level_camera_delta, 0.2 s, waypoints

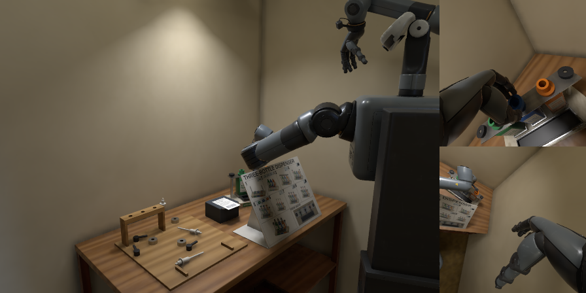R 540 -38 1251, 36 92 -18, -11 23 97, 96, tips 17 -13 122, 29 106 123, 6 107 125, -18 107 121. L 186 467 1549, 0 100 -2, 36 -2 -93, 35, tips 17 -22 123, 26 -73 125, 6 -74 124, -14 -43 56. Base. Camera 653, 0 23 97, 100 1 0

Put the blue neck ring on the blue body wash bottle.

R500500500t500500500i500500500m500500500r500500500 L501513500500500500485t501489498i500504499m500506499r500500501 B500500500
